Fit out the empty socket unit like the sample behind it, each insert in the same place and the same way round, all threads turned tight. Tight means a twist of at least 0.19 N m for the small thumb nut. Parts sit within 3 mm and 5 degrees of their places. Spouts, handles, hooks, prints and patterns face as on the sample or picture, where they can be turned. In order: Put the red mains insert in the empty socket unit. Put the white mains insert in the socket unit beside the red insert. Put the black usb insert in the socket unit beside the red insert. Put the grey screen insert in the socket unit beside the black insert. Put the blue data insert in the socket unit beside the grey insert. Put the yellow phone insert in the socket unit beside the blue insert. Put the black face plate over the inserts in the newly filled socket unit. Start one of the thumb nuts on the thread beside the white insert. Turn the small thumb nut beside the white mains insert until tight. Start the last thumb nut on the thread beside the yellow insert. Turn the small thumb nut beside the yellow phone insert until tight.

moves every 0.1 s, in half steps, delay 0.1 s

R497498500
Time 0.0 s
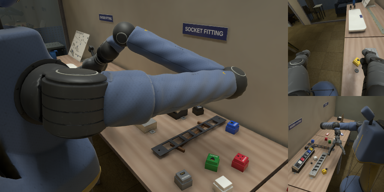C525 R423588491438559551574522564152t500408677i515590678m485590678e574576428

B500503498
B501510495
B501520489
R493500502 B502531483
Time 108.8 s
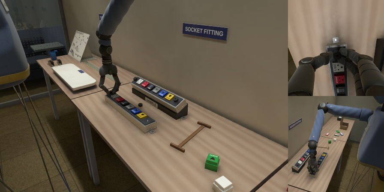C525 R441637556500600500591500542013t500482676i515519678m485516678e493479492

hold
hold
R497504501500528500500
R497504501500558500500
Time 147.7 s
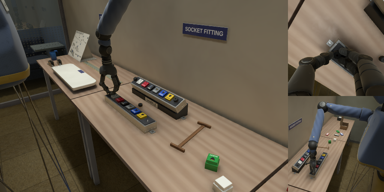C525 R441637556500600500592500460013t500482676i515518678m485516677e492477493

R501498498500610500500
R502498496500610500500e518548477
R502498496498610499500
R500498496498610499500
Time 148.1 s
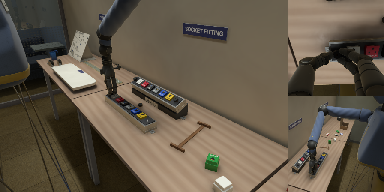C525 R441637557500600501538501407013t500481676i515517677m485515677e497487487

R496498494500600500500i500483493
R496498494500584500500
R493498495500572500500i500487495m500477491
R491498496500570500500e505530487
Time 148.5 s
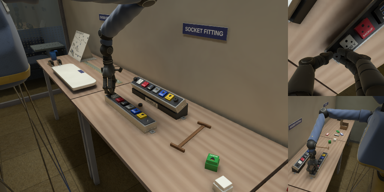C525 R443637557500600501469500405012t500481677i515512676m485519678e500496482

R490498498500574500500i500492496m500473489
R489498500498574499500t500529485i500495497
R489498500500574500500e501526492
R488498502500574500500i500499499m500471487e499516497
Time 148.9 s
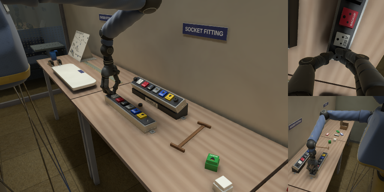C525 R443637556500600500427500432009t500482676i515506674m485521678e501503479

R488496502500574500500i500502500m500469486e499516497
R488496504500574500500e501524492
R488496504500574500500t500527487i500505502e499530493
R490496504500574500500i500508504m500467485
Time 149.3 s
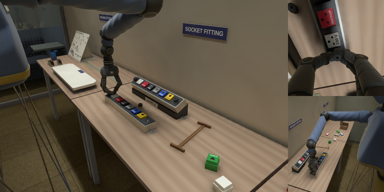C525 R443637555500600500402500478006t500484675i515502672m485523679e502506477

R491496507500574500500i500511506m500466485
R490498509501574498500i500512506m500464484e497510501
R492498510501558498500i500515507m500464483e498482510
R492498510503530499500e498482510
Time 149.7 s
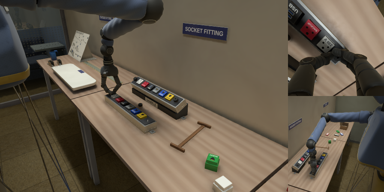C525 R443637555500600499404500529003t500485675i515498670m485524679e502511475

Rt500525487i500519509m500463483
hold
R494498510500502500500
Ri500521510m500462482
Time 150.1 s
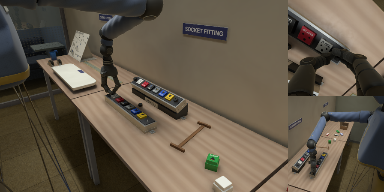C525 R443637555500600500409500541003t500485675i515497670m485524679e502508476

hold
Rt500513494i500511505m500479492
Rt500501500i500501500m500499500
Rt500499500i500502500m500501500
Rt500498500i500504501m500502500
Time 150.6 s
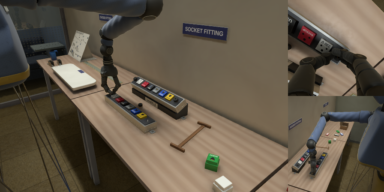C525 R443637555500600500409500541004t500484676i515497669m485525679e502508476

Rt500498499i500506502m500504500
Rt500493500i500520506m500507500
Rt500486500i500536509m500508499
Rt500486501i500542511m500504499
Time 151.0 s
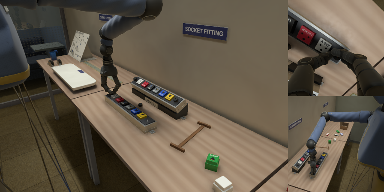C525 R442637555500600500409500542011t500479676i515496667m485529679e502508477

R495500507t500485501i500546511m500500499
Rt500485502i500545509
Rt500488502i500512502
Rt500489503i500492500m500499500
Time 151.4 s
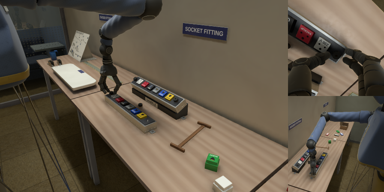C525 R442637556500600500409500542044t500471674i515541678m485532678e502508477

Rt500489503i500486500m500499500
Rt500489503i500489500
Rt500488503
hold
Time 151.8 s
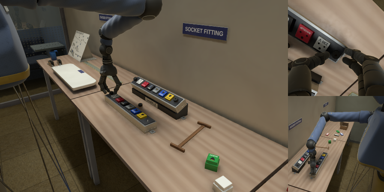C525 R442637557500600500409500542040t500469675i515533678m485531678e502508477

R500496494t500488504
R500486494t500487504
R502466494503496499500
R503440493509488495500
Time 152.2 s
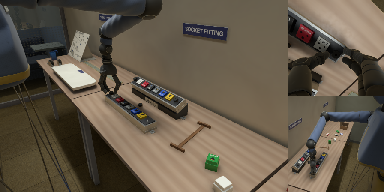C525 R442635556500600500409500542041t500468677i515531678m485531678e502507477

R508418490519472491500t500503499
R519412484527452483500t500509498e543424442
R538418475530436475500t500509498
R557436467527428466500
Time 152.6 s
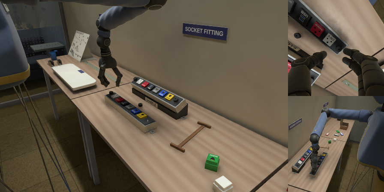C525 R445621554506599514403503523046t500462678i515531678m485531678e508496469

R569458459523428460500
R573474459516430457500e538464407
R575488459507432457500e534470412
R579500461493432458500e524470426
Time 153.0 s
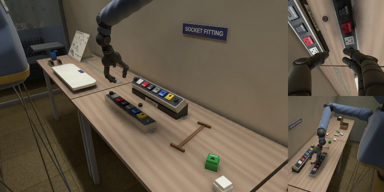C525 R459611547519591536408529474041t500467677i515531678m485531678e517484451

R580512459481432462500e518470440
R578526463469430470500
R572542467459428479500
R557560476454426490500
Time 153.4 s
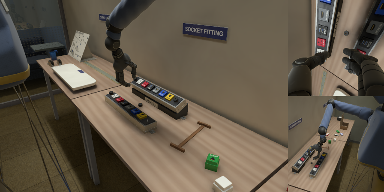C525 R476613539524590537442544431041t500467677i515531678m485531678e521477439

R541576484452424500500
R525580493453428509500e488538545
R511576500458434513500
R502558501469450513500
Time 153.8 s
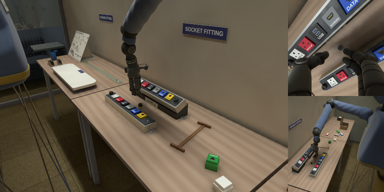C525 R486629534511598515490516402041t500467677i515531678m485531678e519479445

R499532502480466511500
R498514499491484507500
R498506499497494503500
Re508550475
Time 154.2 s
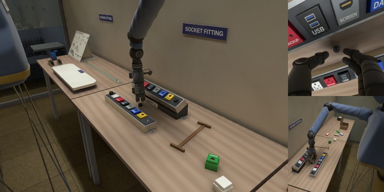C525 R487638534500600500516500401041t500467677i515531678m485531678e516483453

hold
hold
hold
hold
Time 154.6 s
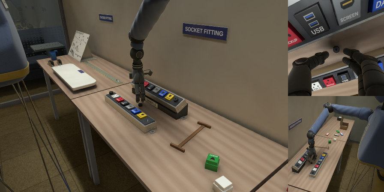C525 R487639534500600500517500401041t500467677i515531678m485531678e517489451

hold
hold
R498496499
hold
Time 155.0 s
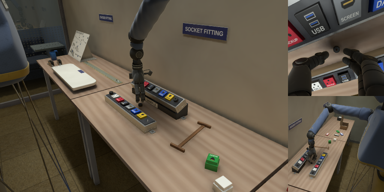C525 R487639534500600500517500401041t500467677i515531678m485531678e517489450

R497496501
hold
hold
R497486501
R497472501500502500500
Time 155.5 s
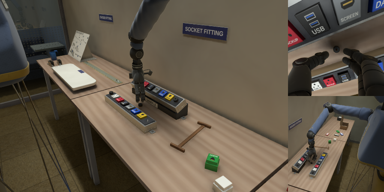C525 R487638534500600500517500401041t500467677i515531678m485531678e517489450

R496446498500506500500
R491426496500512500500
R480412490500522500500
R466412482498530499500
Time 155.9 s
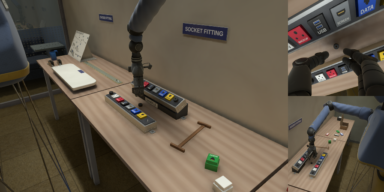C525 R486626534500600501511501401041t500467677i515531678m485531678e518483448

R445430466498536499500e507466477
R427454457499538502500
R418492451499538502500
R422524453497538501500
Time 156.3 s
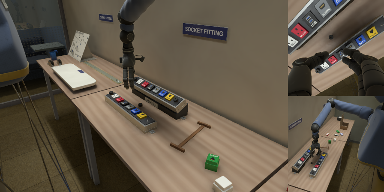C525 R474614526500600501484501401041t500467677i515531678m485531678e520476442

R436560461497540501500
R456580475500540500500e498570506
R476588486500538500500t500501500
R488578493500534500500
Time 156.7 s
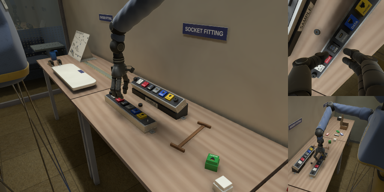C525 R463627519500600500457500410041t500467677i515531678m485531678e520487443

R494554498500526500500
R496532498500516500500
R496518498
R497520497497502501500t500498501
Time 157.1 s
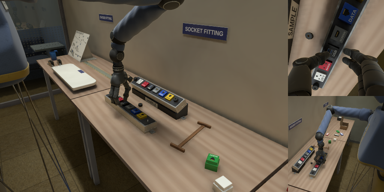C525 R462636519501600501442502418039t500470676i515531678m485531678e519497443

Rt500498501
Rt500497502
hold
Rt500496503
R498514495t500495503
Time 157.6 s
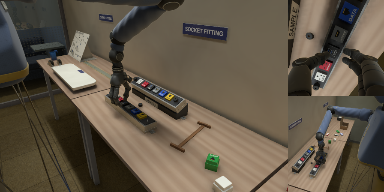C525 R462636519502600503442503419038t500470675i515531678m485531678e519497442

R498506495t500494504
R499492497
R501462498494494504500t500495503
R503432503497488503500e503448499
R513408512497478501500t500502499e506424496
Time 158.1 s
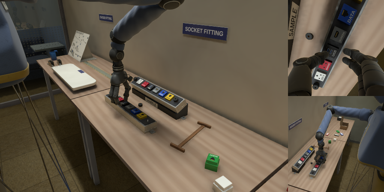C525 R462633518500600501443501418043t500465679i515531678m485531678e520495442

R527408520498470499500t500503498
R549428533498464499500
R568452545498460499500t500501499
R579490550497460501500
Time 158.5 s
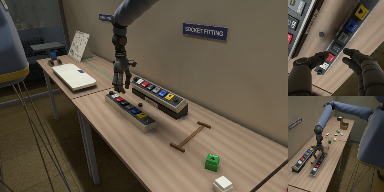C525 R469616522500600501461501408041t500467677i515531678m485531678e521480441

R577524549500462500500e495498517
R560558538500462500500
R540578525501462498500
R518588514501462498500
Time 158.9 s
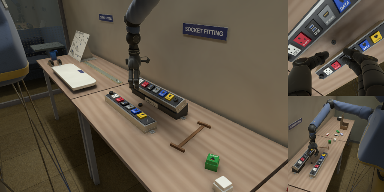C525 R485620532499600499489499401041t500468677i515531678m485531678e519479445

R507580505503464499500
R500556500503474499500
R496532498503484499500
R497514501501492498500
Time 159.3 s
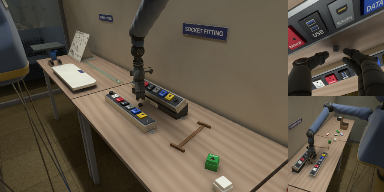C525 R488636534499600499513499401041t500468677i515531678m485531678e518488449

R496506500
R496502500
hold
R498498499
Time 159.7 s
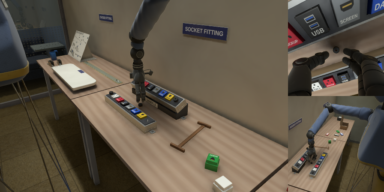C525 R487638534500600500517500401041t500468677i515531678m485531678e517489450

hold
R497496501
R497486501
R497472501
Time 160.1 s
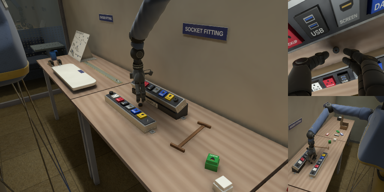C525 R487638534500600500517500401041t500468677i515531678m485531678e517489450

R496448498500506500500
R493426497500512500500e508454486
R480410490500522500500
R465410481500530500500
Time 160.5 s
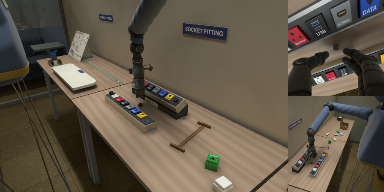C525 R487629534500600500513500401041t500468677i515531678m485531678e518483448

R444428468500536500500
R424456458498538499500
R418492451497540501500e505512489
R419524454497540501500
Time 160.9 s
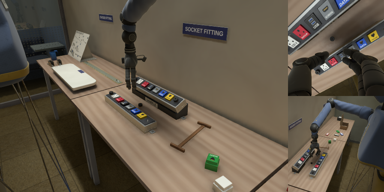C525 R477614527500600501488501401041t500468677i515531678m485531678e520476442

R435560463499540502500
R453582472500538500500
R476586484500536500500
R487578495500534500500e493568506
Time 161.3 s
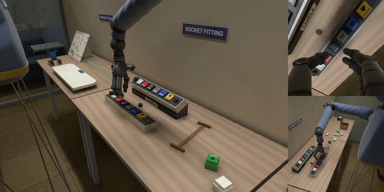C525 R464625519500600500460500408041t500468677i515531678m485531678e520487442

R494556498500526500500e495548502
R496532500500516500500e499528497
R497520497500508500500
R498520495
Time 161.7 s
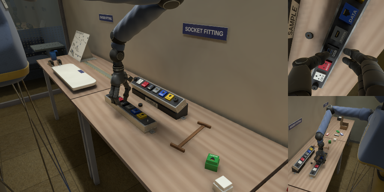C525 R462636519501600501443501418039t500469675i515531678m485531678e519496443

R500520496495500502500t500498502
hold
Rt500497503
R498518495t500496503
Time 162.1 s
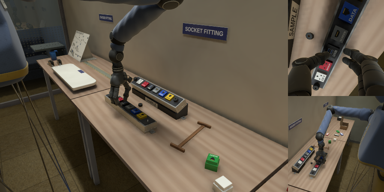C525 R462636519502600503442503419038t500470675i515531678m485531678e519497443

R498516495t500495504
R498506495t500494504
R500494496494498504500
R513470505494490504500t500494503
R529448518495478502500t500495501
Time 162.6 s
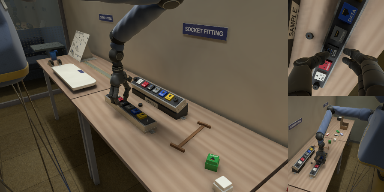C525 R462635518501600502442502418040t500468678i515531678m485531678e519496442

R553446535497464501500t500501499
R572464547498452499500t500503498e498452510
R583490551498446499500t500503498e497466518
R580510552500444500500e492482525
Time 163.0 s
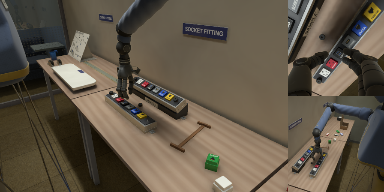C525 R473627525500600500464500407042t500466678i515531678m485531678e520487443

R562540538500444500500
R544546529500448500500
R520548510501458498500
R503530503503470499500
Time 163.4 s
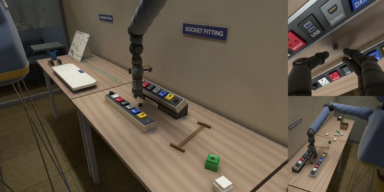C525 R487634534499600499503499400041t500467677i515531678m485531678e518486449

R496514498501484498500
R496506498
hold
hold
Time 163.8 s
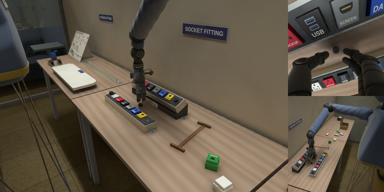C525 R488638534500600500517500401041t500467677i515531678m485531678e517488451

R497498501
hold
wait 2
R497506501t500503499i500498499m500498499
R497518503t500511497i500492498m500492498
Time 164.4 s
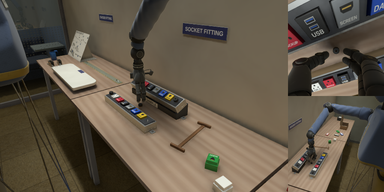C525 R488639534500600500517500401040t500468676i515530678m485531678e517488451

R495534502t500503500i500498500m500498500
R497542503t500510497i500492498m500492498
R497536503t500497502i500501501m500500501
R497522503t500504500i500496500m500496500
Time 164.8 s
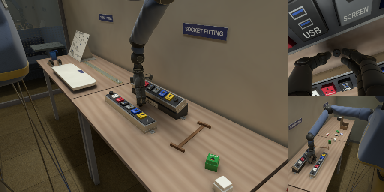C525 R488646535500600499517499401025t500477674i515524677m485524677e516493453

R497510501t500495502i500503501m500503501
R496506498
hold
hold
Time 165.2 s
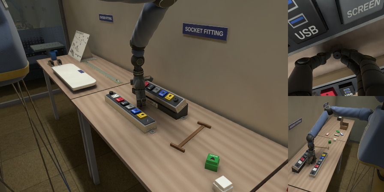C525 R488649535500600500517500401031t500473676i515526678m485526678e516495453

hold
Rt500504500i500497500m500497500
Rt500505500i500496500m500496500
Rt500505500i500496500
Rt500505500i500496500m500496500
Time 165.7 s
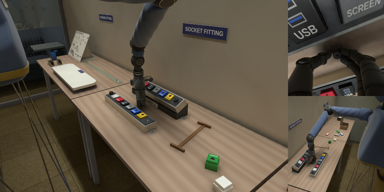C525 R488649535500600500517500401025t500476677i515524678m485524678e516495453

Rt500505500i500496500m500496500
Rt500505500i500496500
Rt500500499i500501500m500496500
Rt500499500i500501500m500500501
